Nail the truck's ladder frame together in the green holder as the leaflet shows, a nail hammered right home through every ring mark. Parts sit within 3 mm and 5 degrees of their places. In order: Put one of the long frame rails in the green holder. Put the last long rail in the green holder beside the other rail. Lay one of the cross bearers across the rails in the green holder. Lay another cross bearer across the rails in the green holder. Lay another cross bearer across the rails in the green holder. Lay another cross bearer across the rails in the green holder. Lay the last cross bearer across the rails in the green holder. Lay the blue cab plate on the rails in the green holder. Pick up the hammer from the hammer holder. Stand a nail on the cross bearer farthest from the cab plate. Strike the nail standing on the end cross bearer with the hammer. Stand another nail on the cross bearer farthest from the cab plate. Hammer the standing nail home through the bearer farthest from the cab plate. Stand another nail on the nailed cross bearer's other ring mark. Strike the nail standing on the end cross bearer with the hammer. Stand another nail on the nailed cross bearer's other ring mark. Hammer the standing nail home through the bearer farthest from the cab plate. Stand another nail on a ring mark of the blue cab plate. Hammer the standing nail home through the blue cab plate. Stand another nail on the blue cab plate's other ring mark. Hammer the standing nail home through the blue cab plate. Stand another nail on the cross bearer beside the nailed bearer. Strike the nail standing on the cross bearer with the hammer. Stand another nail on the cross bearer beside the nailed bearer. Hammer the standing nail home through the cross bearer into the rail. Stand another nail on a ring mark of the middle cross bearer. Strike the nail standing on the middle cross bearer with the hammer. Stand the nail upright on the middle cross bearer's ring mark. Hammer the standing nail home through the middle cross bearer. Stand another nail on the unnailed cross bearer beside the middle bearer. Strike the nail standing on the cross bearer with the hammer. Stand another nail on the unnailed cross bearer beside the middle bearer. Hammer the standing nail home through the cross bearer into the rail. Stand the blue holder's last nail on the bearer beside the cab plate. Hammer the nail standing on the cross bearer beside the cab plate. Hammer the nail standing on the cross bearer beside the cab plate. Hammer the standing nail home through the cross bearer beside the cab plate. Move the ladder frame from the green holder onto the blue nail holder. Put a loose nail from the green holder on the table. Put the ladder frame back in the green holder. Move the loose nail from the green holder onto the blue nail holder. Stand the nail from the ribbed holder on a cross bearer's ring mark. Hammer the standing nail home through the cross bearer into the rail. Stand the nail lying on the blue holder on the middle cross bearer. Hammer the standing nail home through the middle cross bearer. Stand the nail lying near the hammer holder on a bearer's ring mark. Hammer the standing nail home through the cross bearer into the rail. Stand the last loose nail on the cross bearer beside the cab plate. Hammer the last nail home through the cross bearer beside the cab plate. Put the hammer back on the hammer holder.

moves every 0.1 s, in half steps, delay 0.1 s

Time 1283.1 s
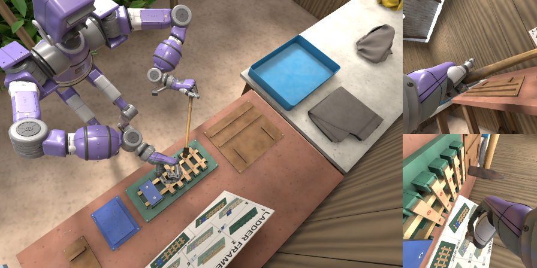C565 R490714297528541413595500531000t517539606i519551608m507544569r490541561e384667318 L512707393566556450430570486000t564403579i522463561m505459552r488459548e488679482

L494442495482500500500e499484508
L502690532567500493500t501502501e505548490
L508820553614500492500e509586459
L502794553603500493500e509582435
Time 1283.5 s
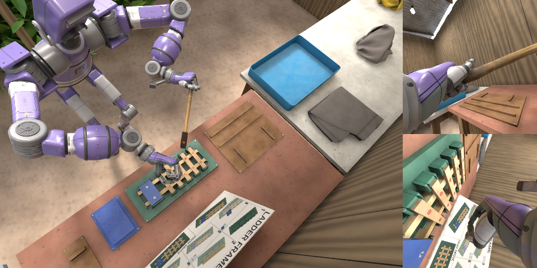C565 R490714297528541413595500531000t517539606i519551608m507544569r490541561e384667318 L513728397567566467432573506000t563403578i522463561m505459552r488459547e489684478

L496558514520500500500e501516488
L496334479449500508500e493448547
L497200449409500508500e491412545
L494210449405500504500t500501502e496422518
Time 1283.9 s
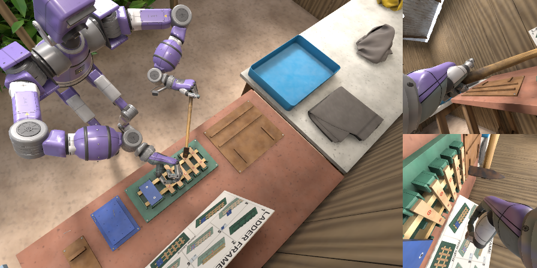C565 R490714297528541413595500531000t517539606i519551608m507544569r490541561e384667318 L512708393566556450430570487000t563403578i522463561m505459552r488459548e488679482

L497434494480500500500t500500501e497482506
L502690534569500495500t501501502e503548490
L508826555615500493500e509588459
L503792551604500491500e509586433
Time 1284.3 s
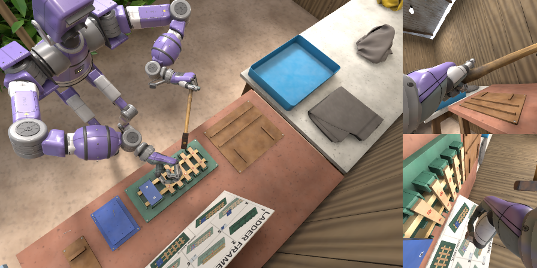C565 R490714297528541413595500531000t517539606i519551608m507544569r490541561e384667318 L513729398567567468432573507000t565404579i522463562m505459552r488459547e489684478

L496556514518500498500e501518490
L496354483455500507500e495450548
L500340478459500506500e494448538
L497422488482500500500e499474512
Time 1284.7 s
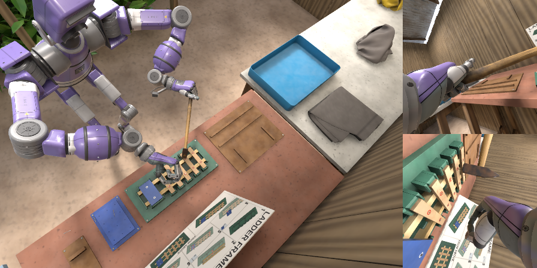C565 R490714297528541413595500531000t517539606i519551608m507544569r490541561e384667318 L512719396567562458431572497000t563402578i522463561m505459552r488459548e489682481

hold
hold
hold
L498496502496500502500
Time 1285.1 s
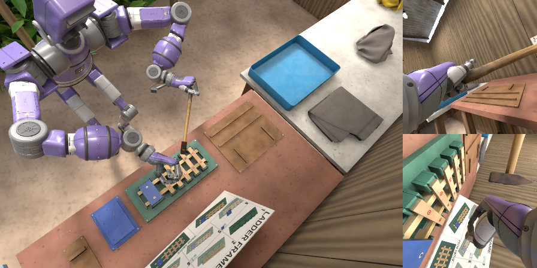C565 R490714297528541413595500531000t517539606i519551608m507544569r490541561e384667318 L512718396567562459432573498000t564403579i522463562m505459552r488459547e489681481

L499424488469500505500
L498294462421500507500e497452512
L497342474437500505500e497458506
L498584518524500499500e500520498
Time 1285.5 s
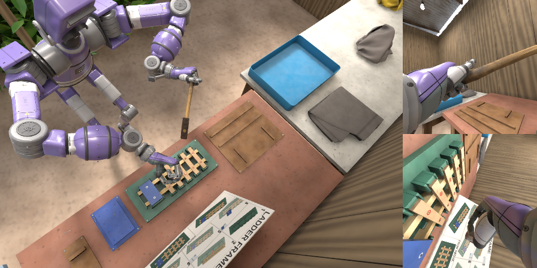C565 R490714297528541413595500531000t517539606i519551608m507544569r490541561e384667318 L511690390566546440430566474000t563402577i522462561m505459552r488459548e488674482

L507780547595498494500e507576473
L506844557619500493500e511594435
L498688534565502495500
L492430495477500504500e497478528
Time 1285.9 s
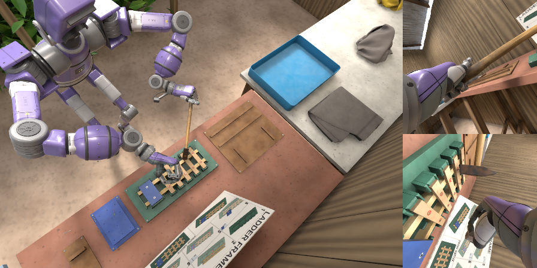C565 R490714297528541413595500531000t517539606i519551608m507544569r490541561e384667318 L513742400568568473433573513000t555394569i523461563m506461555r489465551e489689475

L496252461424500510500e492424555
L496174443397500507500e494406534
L493308469437502503500e495450511
L498576516528500497500e502518502
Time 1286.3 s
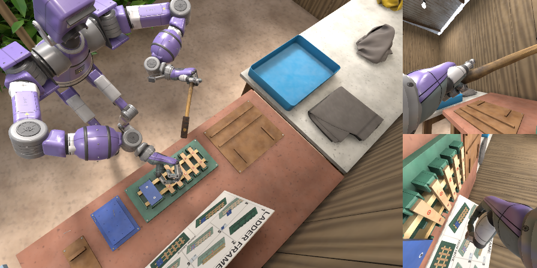C565 R490714297528541413595500531000t517539606i519551608m507544569r490541561e384667318 L511691390565546440429565473000t563402578i522462561m505459552r488459548e488675482

L507776547597500493500t502503502e507570477
L506834557618500491500e509594435
L498680534565502495500
L492428495479500506500e497476528
